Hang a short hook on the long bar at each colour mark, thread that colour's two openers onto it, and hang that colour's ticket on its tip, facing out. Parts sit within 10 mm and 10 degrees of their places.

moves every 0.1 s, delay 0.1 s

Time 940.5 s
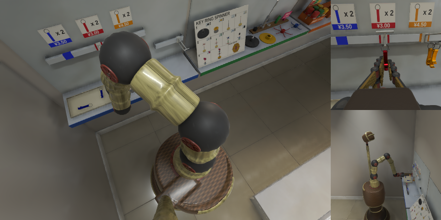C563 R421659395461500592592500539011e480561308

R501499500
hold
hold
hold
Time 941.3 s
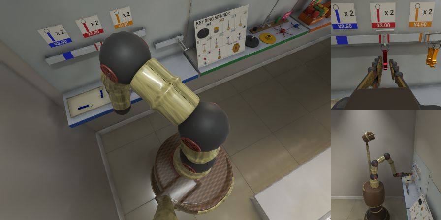C563 R421659395461500592592500539022e480562308

R507498489
R510499483500499498500
R512502481499497493500
R512505485498494484500
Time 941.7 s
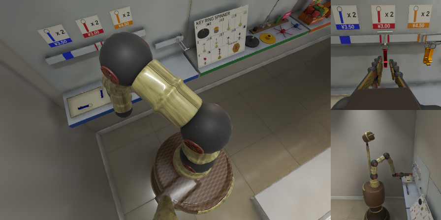C563 R424659389459502591591496541022e482559305

R511511492496489473500
R510516498495485465500
R511520500493482462500
R511522500491480463500
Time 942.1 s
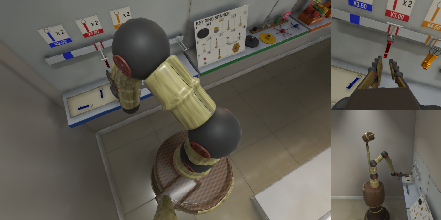C563 R428667387448533579567459561022e493550304

R512521499489480464500
R513520499488480465500
R514517499486481465500
R515515499485481466500
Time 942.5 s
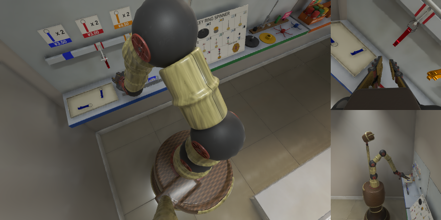C563 R432675387452565559529448580022e502541303

R515512498484481467500
R516510498483481468500
R516508498481480470500
R514506496480481474500
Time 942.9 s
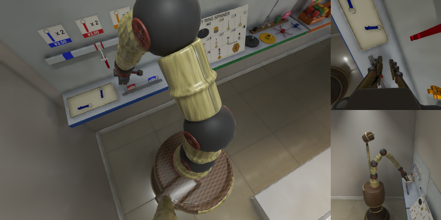C563 R439680386479594526479470593022e500540308

R513504496481482478500
R510502496484486483500
R507502497489490489500
R504501498494495494500
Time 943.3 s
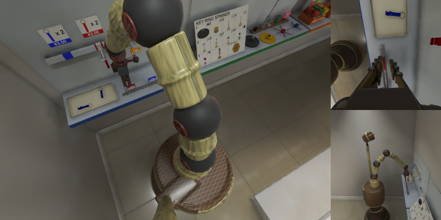C563 R443681385497600506459493591022e494544316

R502500498497498498500
R501498499
hold
hold
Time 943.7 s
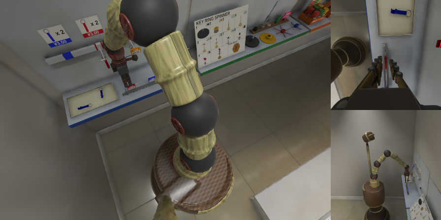C563 R443681385499600503457496590022e493545318

hold
hold
R500500500
hold
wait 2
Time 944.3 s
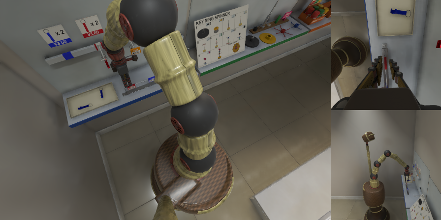C563 R443682385499600503457497590022e493545318

R502505499
R502512498
R502518499
R501518500501500500500
R501515500
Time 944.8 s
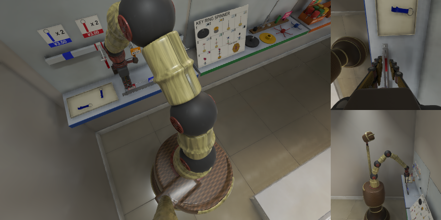C563 R443687385499600503457497590022e491548320

R501510499
hold
hold
hold
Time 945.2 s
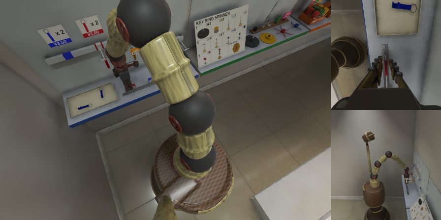C563 R443691384499600504457496590022e490549321

R501499500500500500486
hold
hold
hold
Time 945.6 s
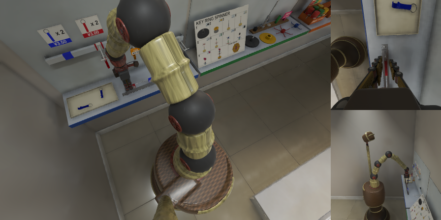C563 R443692385499600504457496590019e490549322

hold
hold
hold
hold
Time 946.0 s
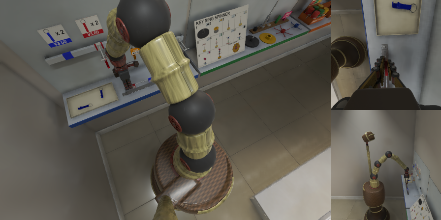C563 R442691385499600504457496590009e490549322

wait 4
R502498500
hold
hold
hold
R502491499
R502483499
